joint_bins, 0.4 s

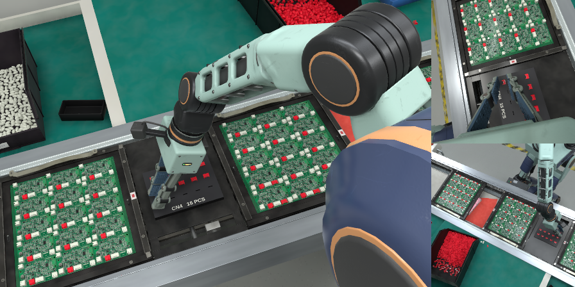R joints -40 40 3 96 35 38 87, 387 459 74, -12 40 -91, 96 29 0, 22. Torso joints 276. Base. Camera -141 300 898, 62 4 -78, -1 -100 -6

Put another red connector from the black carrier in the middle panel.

129 130 129 129 129 125 126 26 128 128 128 128
